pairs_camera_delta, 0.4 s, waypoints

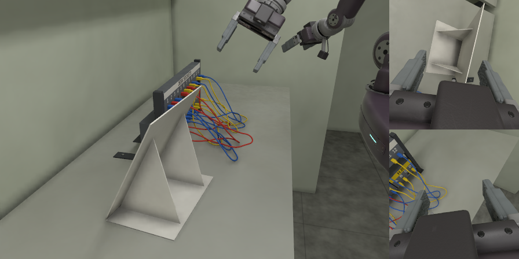R 387 -318 1194, -35 16 92, 91 -18 37, 90. L 105 -172 730, -52 85 2, -85 -52 7, 88. Base. Camera 563, -1 -91 -41

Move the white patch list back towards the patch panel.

done
